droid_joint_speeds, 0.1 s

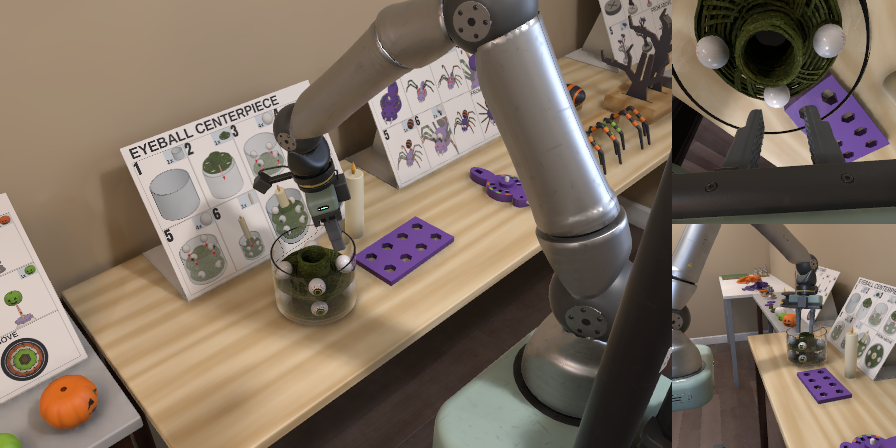R joints -17 23 -2 111 -11 56 -35, 467 79 132, -11 -20 -97, 84 -54 2, 35. Torso joints 508. Base. Camera -196 608 788, 63 -50 -60, -64 -76 -4

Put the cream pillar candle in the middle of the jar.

[0.28, -0.18, -0.25, -0.31, 0.33, 0.15, 0.45, 0.51, -0.001, 0.000, 0.000, 0.00]
